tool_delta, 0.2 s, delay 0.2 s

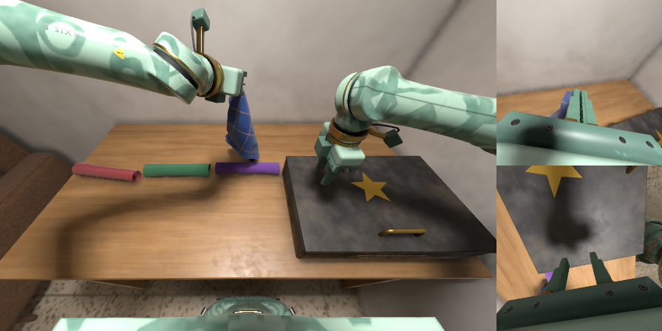R 197 343 263, 1 100 0, 0 0 -100, 40. L -29 186 435, 37 42 83, 91 1 -41, 2. Base. Head 0 50. Camera 530, 0 77 64, 100 0 0

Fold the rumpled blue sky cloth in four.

R500500500500500500500 L485518444500500500498 B500500500 E499500
